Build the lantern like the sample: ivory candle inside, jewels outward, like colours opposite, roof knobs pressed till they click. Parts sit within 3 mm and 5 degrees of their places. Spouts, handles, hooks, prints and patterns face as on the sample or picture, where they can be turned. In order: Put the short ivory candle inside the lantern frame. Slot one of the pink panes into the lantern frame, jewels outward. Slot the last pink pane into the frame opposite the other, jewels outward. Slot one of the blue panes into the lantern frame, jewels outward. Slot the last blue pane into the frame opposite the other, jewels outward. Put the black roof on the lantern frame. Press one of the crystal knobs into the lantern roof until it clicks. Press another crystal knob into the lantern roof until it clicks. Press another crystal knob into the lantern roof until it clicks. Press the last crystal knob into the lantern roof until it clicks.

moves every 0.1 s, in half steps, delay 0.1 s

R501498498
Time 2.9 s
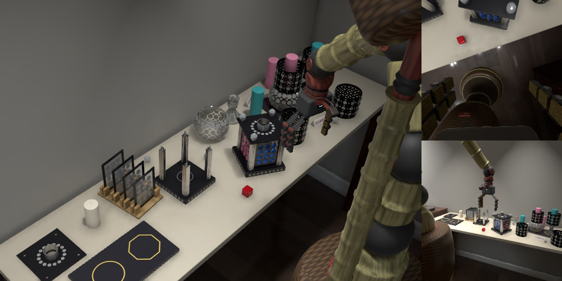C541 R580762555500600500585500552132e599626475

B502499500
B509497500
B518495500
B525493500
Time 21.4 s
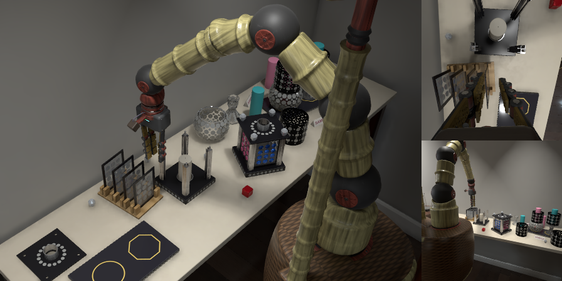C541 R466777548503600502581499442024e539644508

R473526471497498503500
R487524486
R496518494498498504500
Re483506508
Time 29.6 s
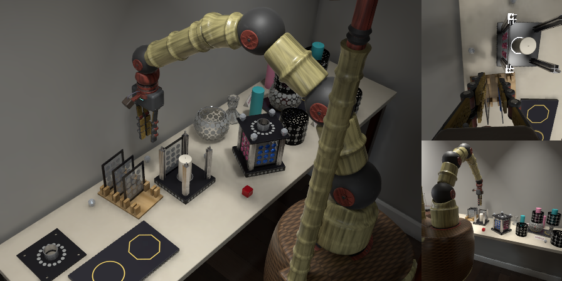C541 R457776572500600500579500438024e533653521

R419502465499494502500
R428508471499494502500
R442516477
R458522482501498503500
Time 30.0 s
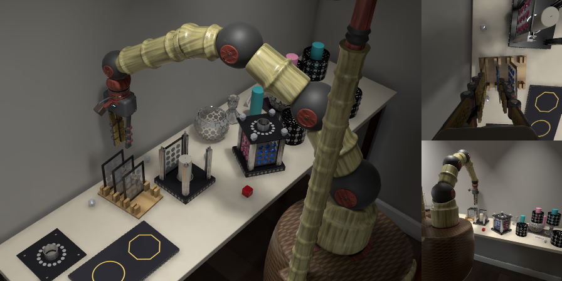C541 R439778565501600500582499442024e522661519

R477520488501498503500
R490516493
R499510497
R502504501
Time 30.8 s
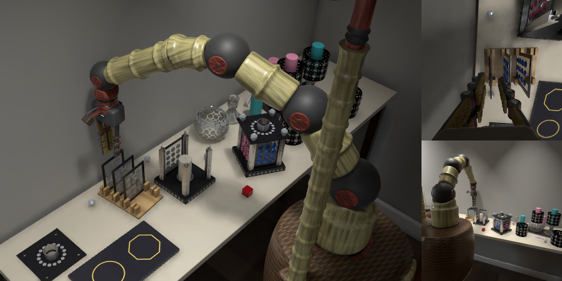C541 R432784562500600500583500444024e516667519

R504510502500502500500
R503526503500504500476
R503538503500504500500
R502538501
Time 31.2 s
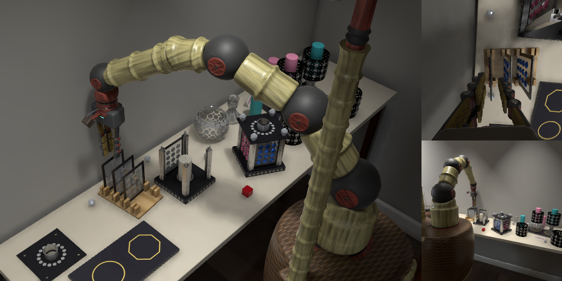C541 R431787562501600500582500443024e515669520

R504526500
R504510500
hold
hold
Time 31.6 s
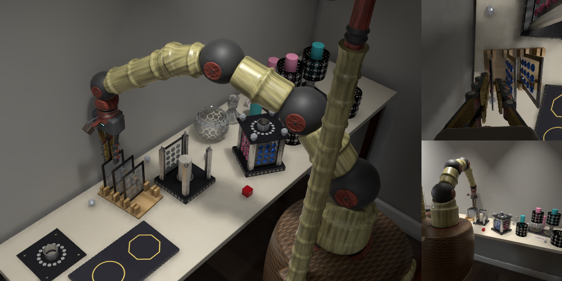C541 R431793563501600500582500442009e514672520

hold
hold
R503484499
R503466499
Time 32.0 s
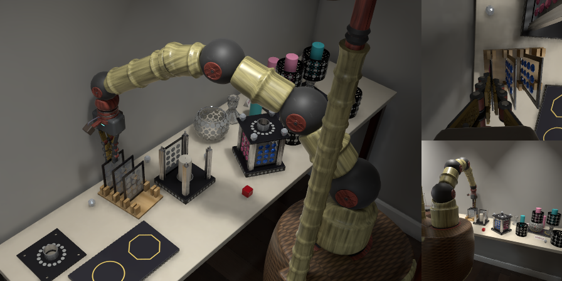C541 R431793563501600500582499442002e514672520

R503436499
R503412497
R503400499500494500500
R504404500500488500500
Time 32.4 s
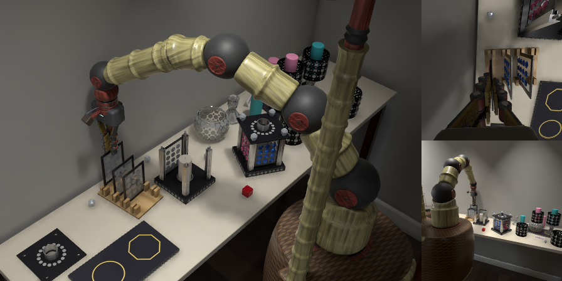C541 R431782562500600500582500442002e517666519

R506422501500476500500
R506438501500466500500
R512448498498462499500
R513452499498462499500
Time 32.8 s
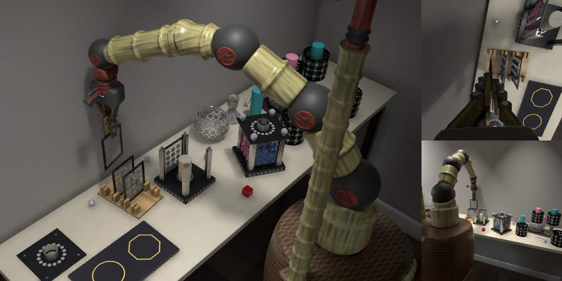C541 R432764563500600500592500460002e522658517

R518456499500462500500
R522460499500462500500
R525462498500462500500
R527466498500464500500
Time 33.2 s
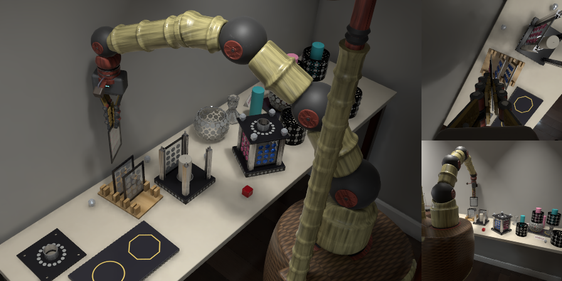C541 R435756563500600500599500485002e525654516

R527468498500464500500
R529472497498462499500
R529474497498462499500
R531478498501462498500
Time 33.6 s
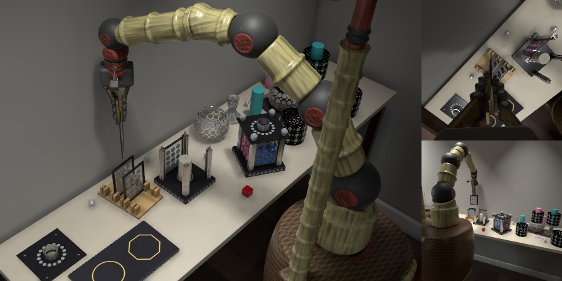C541 R440750562500600500599500513002e530649514

R533480499501462498500
R534482497500462500500
R533482499500462500500
R535484500500464500500
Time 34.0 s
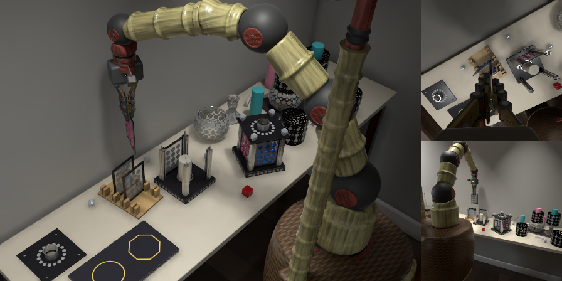C541 R448746562500600500589500545002e537643512

R533486499500464500500
R534488497498462499500
R534490497499462497500
R536492498500462500500
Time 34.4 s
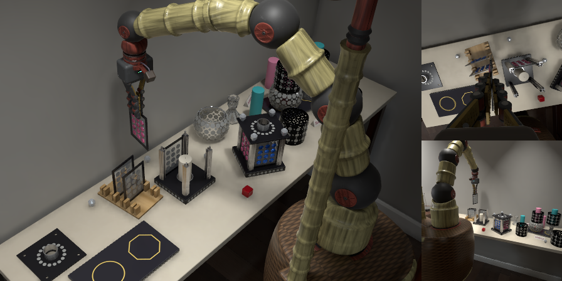C541 R455744562500600500573500568002e542640511

R536492498500462500500
R536492498500462500500
R534494497500462500500
R533494499500464500500
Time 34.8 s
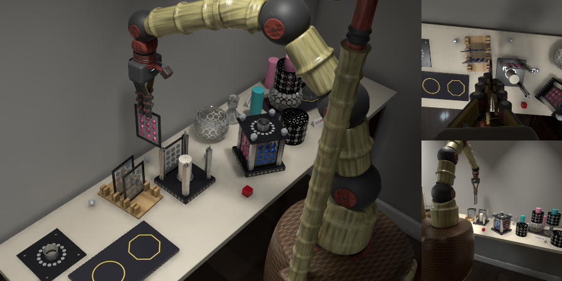C541 R462744562500600500551500586002e547637509

R535496500501464498500
R536496498501462498500
R536496498498462499500
R536494498498462499500
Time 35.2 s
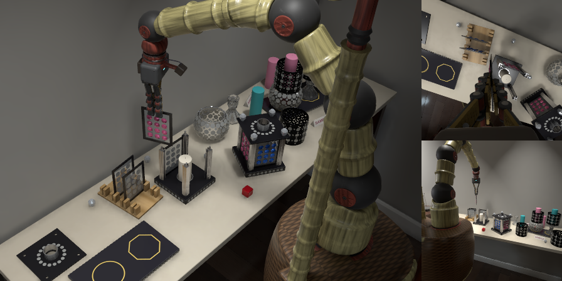C541 R468744562500600500528500596002e550635508

R536496498500462500500
R536496498500462500500
R538498497500462500500
R538498499500464500500
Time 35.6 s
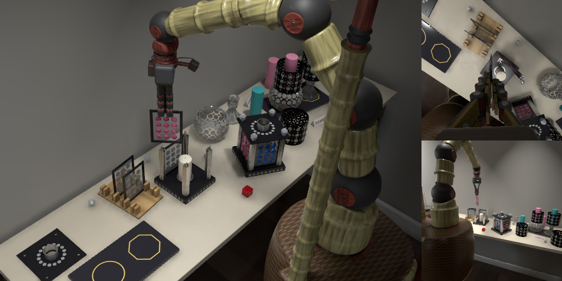C541 R475743561500600500499500600002e555632506

R540500498500464500500
R539498500500462500500
R540500498501462498500
R542500499501462498500
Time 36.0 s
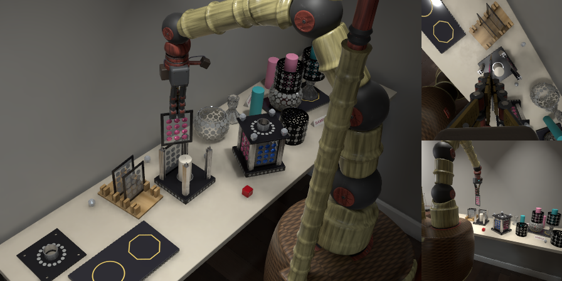C541 R483744561499600500471500596002e560630505

R543502497500462500500
R545504497498464499500
R542506499498466499500
R538508499500470500500
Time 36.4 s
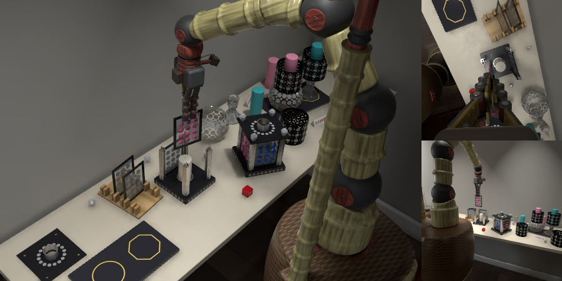C541 R493746561500600500442500582002e567628502

R534512497500474500500
R527514498500478500500
R518514499501484498500
R511510500501490498500
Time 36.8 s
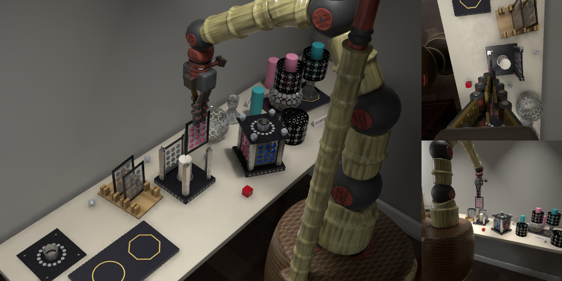C541 R498749561500600500429500571002e569628502

R505504498500494500500
R504500500
hold
R503496499
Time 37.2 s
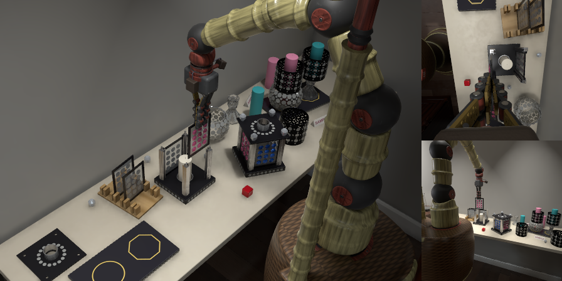C541 R499751561500600500425500567002e568628502

Re491494505
hold
hold
R504506502
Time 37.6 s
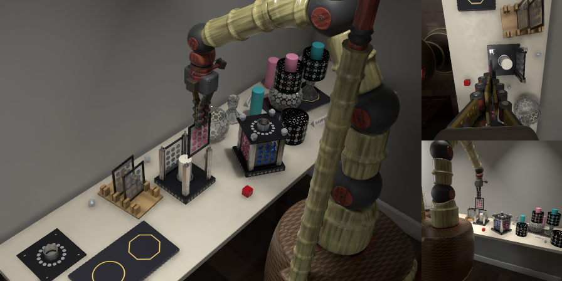C541 R499751561500600500425500567002e568627502

R506518502500498500500
R506526502
R504526502
R503526499
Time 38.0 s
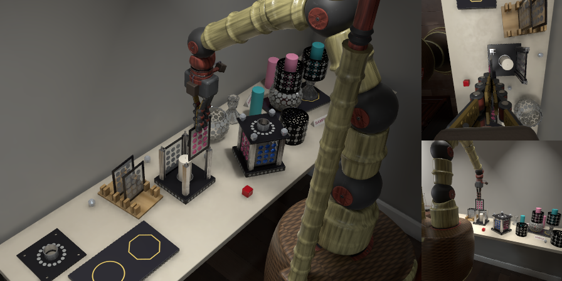C541 R500756562501600500425501566002e566629504

R503528499
R503542499
R504562500
R504580500
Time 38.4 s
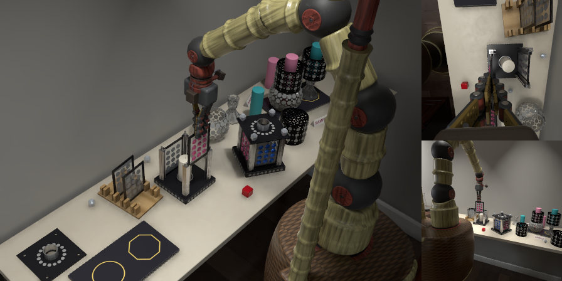C541 R500764562500600499425501566002e562632508

R503590499502500501500
R503584499
R503570499
R504550500
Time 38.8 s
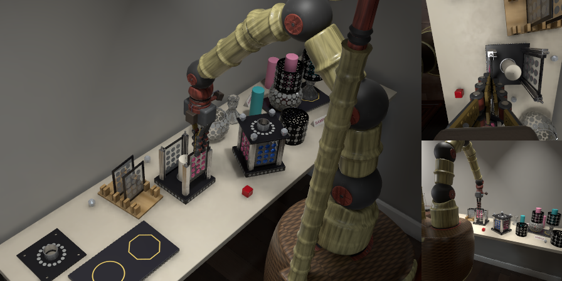C541 R499781562500600500425500566002e556638513

R503534499
R503518499
R503506499
hold
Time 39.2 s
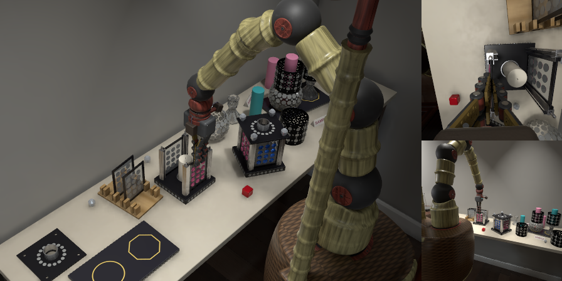C541 R500790562500600500425500566002e552642516

R503502499
hold
hold
R503502499500500500510
R503502497500500500508
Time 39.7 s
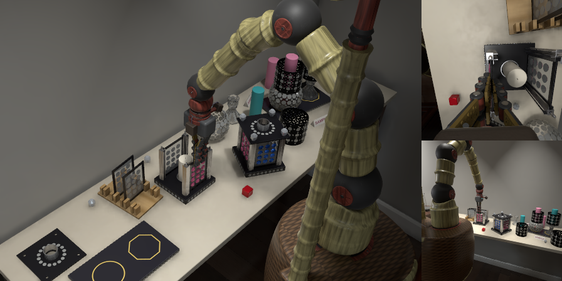C541 R500790562500600500425500566002e552642517

R503502497
hold
hold
hold
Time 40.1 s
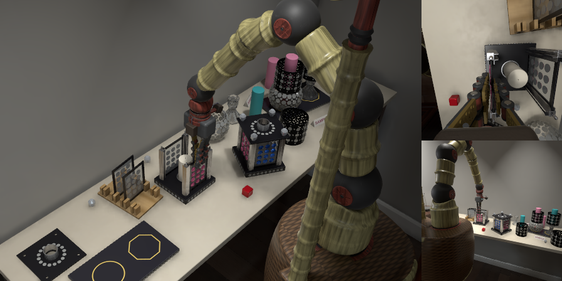C541 R500791562500600499425500566012e552642517

R504488500
R503476499
R498454499
R491428496
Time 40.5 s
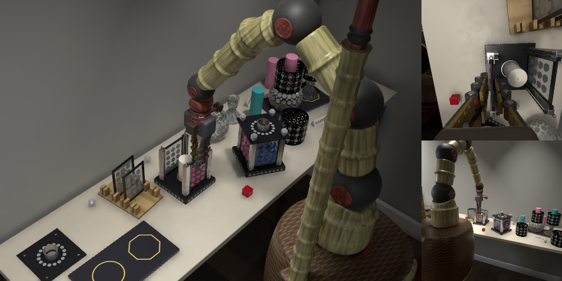C541 R500789562500600500425500566014e553641516

R467426490500498500510
R434442482500494500500
R407468477501494498500
R396484475500492500500
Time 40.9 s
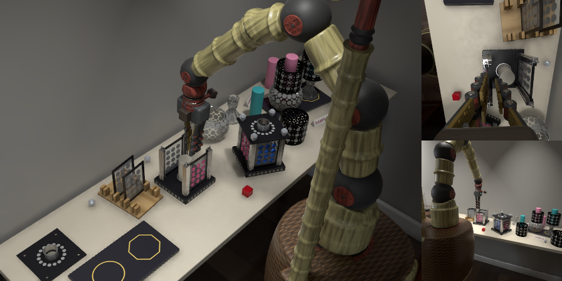C541 R492775559499600500424499565014e554637511

R396494475498492499500
R398496474499492502500
R404504474499492502500
R414512476499494502500
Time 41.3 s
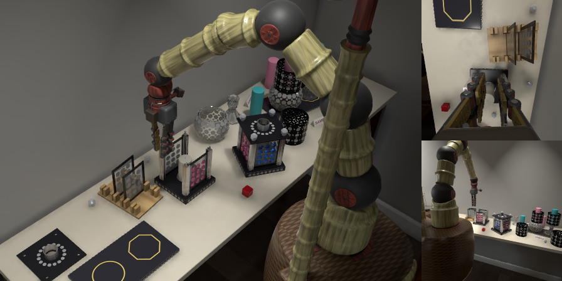C541 R466774553501600500420501559024e538644510

R428520480501496503500
R445528485501496503500
R466530492
R485528495498498504500
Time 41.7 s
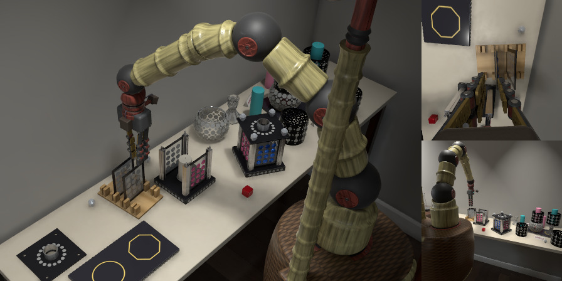C541 R452779549501600500418501557024e530650511

R496518498
R503508499
R503500499
hold
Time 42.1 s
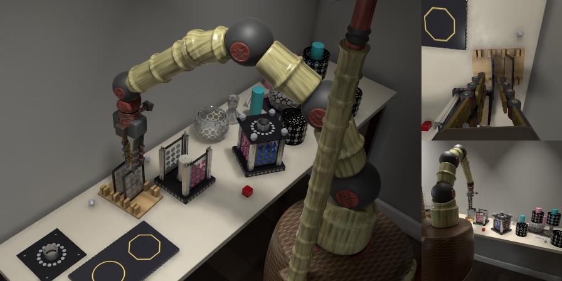C541 R449784549500600500417500556024e527653512

hold
R502510501
R501526503500502500476
R503538503
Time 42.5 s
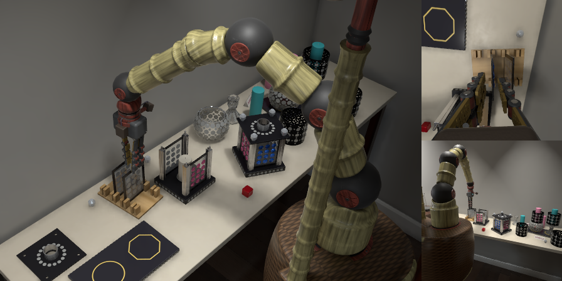C541 R449785549500600500417500556024e527654512

R504538502500502500500
R503524499
R503508499
hold
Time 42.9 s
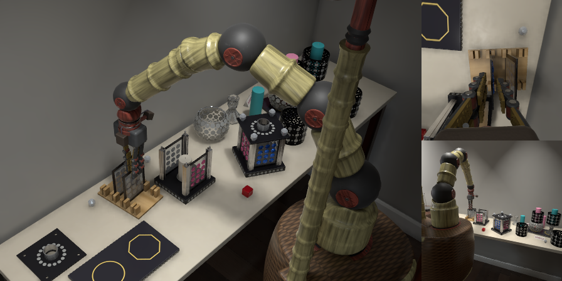C541 R449793550500600499418501557016e524658514

hold
hold
R503484499
R503466499
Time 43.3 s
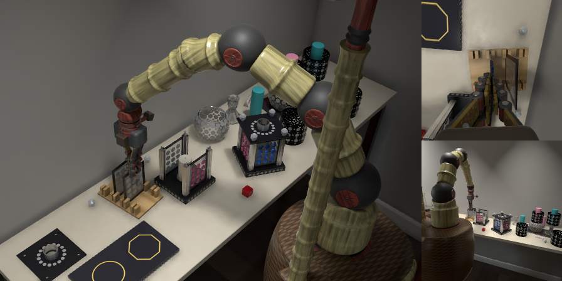C541 R449793550500600499418500557002e524658514

R503438499
R503414499
R503398499500504500500
R504396502500512500500
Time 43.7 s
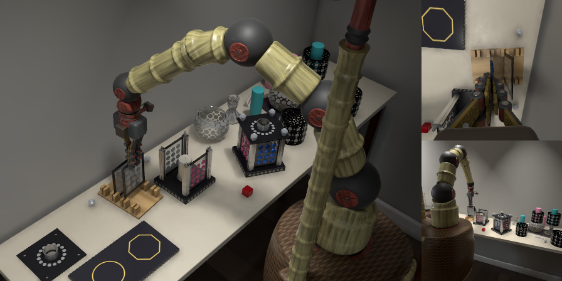C541 R449779549500600500418500558002e530650511

R507406503500522500500
R511418505500532500500
R516428509500536500500
R521436511501538498500
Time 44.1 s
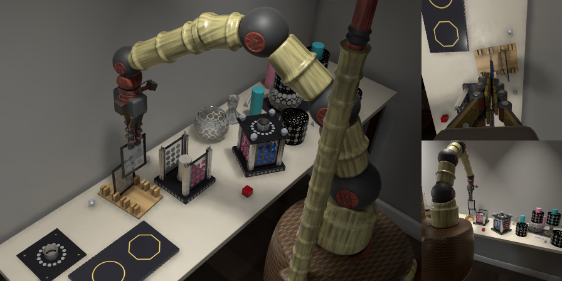C541 R450760550499600500431500572002e537643508

R529446515500538500500
R531452518500538500500
R537458520500538500500
R539464521500536500500
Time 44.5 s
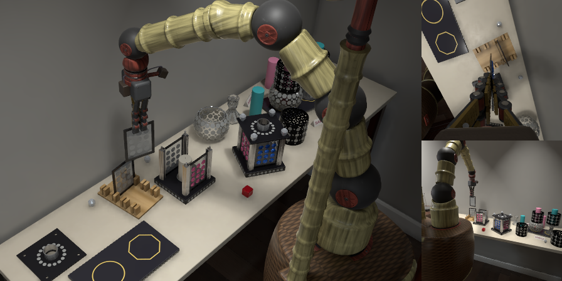C541 R455751554499600500451500587002e542639508

R542472525500536500500
R544478525501536498500
R544482525501538498500
R544486523500538500500
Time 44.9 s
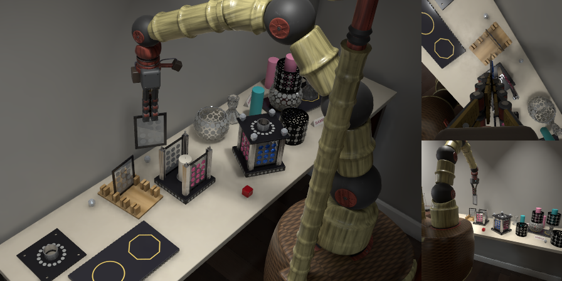C541 R464745559500600500477500597002e548636508

R544490523500536500500
R545492526500536500500
R547494527500536500500
R547496527500538500500
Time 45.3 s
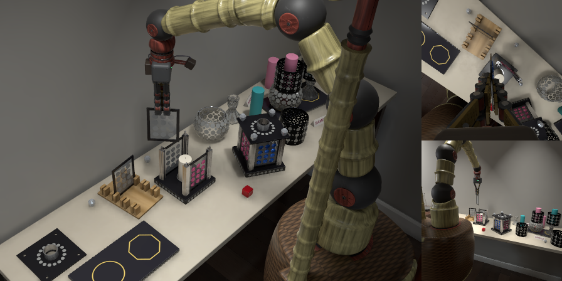C541 R474743565500600500509500600002e554633509

R547498527501538498500
R549498528501536498500
R551500528500536500500
R553502529500536500500
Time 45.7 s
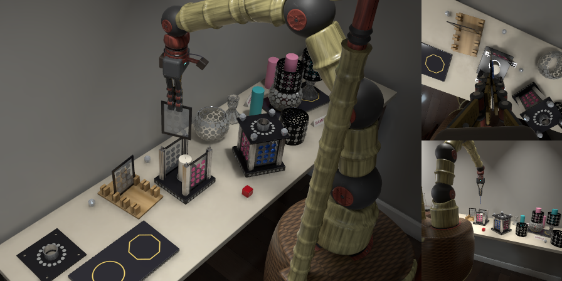C541 R482744571500600500533500594002e558632510

R551506528501532498500
R547508527503530499500
R540514524502526501500
R533516519500520500500
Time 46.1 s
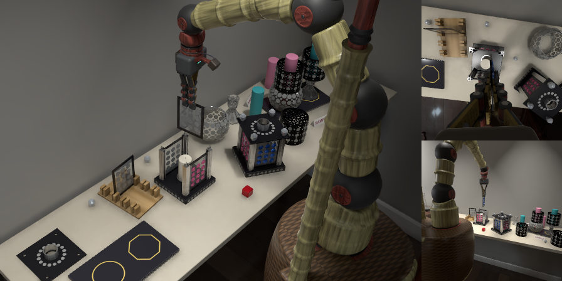C541 R493746577500600500556500583002e562631511

R523516512500514500500
R515516506501510498500
R508510501501506498500
hold
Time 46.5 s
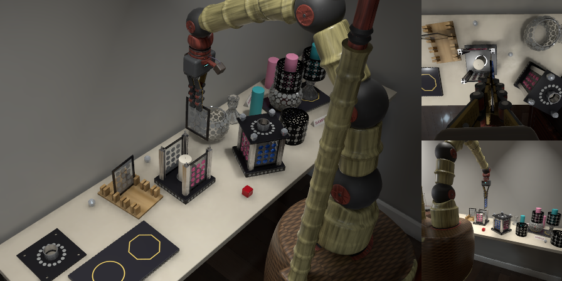C541 R498750581500600500565500576002e563632513

hold
R504496500
R504496500499500502500
hold
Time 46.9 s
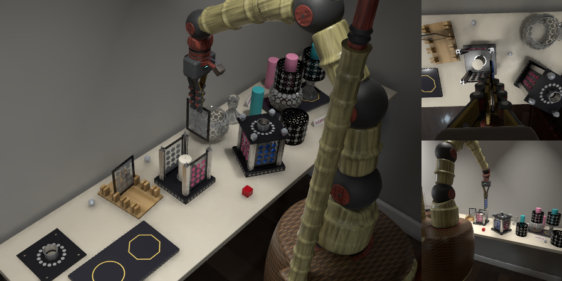C541 R498751581501600500566499575002e563632513

hold
R502508501
R503518503
R503526503
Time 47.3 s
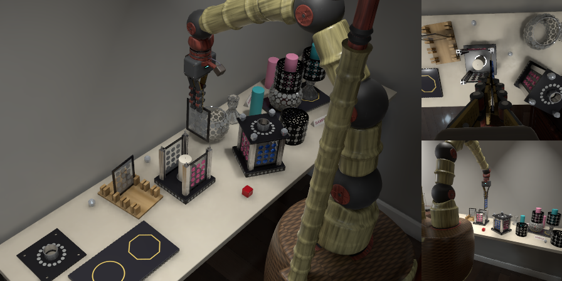C541 R498751581500600500566500575002e562633514

R503524503
R504526500
R504528500
R503544497
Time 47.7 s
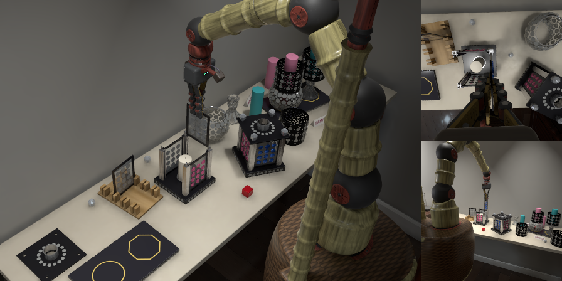C541 R498758582500600500566500575002e561635516

R503562499
R503580499
R502588501
R503582499
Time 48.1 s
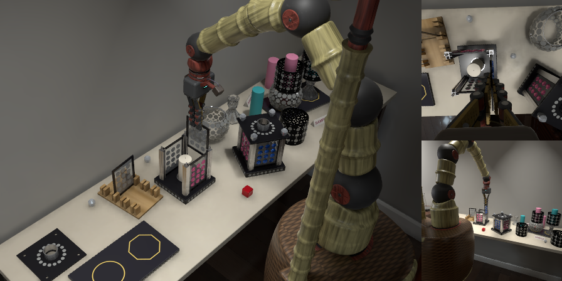C541 R498774582500600500566500575002e555641522

R503568499
R503548499
R503532499
R503518499
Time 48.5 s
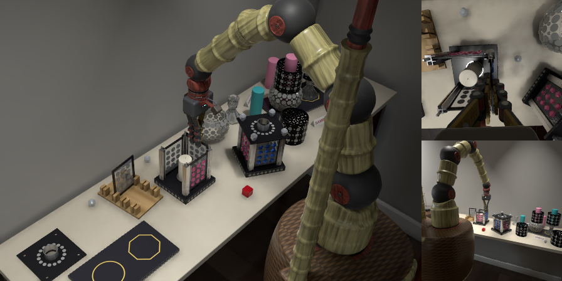C541 R498788582500600500566500575002e551646526

R503508499
hold
hold
R503500499500500500510
